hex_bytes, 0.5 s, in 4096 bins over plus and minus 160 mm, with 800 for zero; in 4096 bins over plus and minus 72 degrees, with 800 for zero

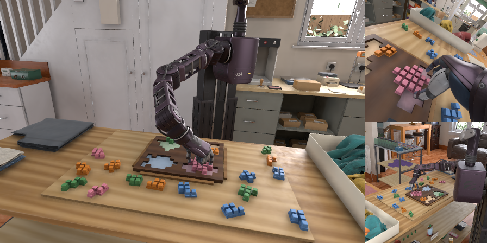R 71 390 630, 6 97 25, 98 -1 -19, 40, tips 13 3 104, 12 75 105, 6 36 58, -8 34 51, -18 34 46. Base. Camera 444, 1 36 93, 100 -3 0

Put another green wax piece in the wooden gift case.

6373DF68473375ABE582B80080080080080080080080D80A8017FE81E7F180A809800800800
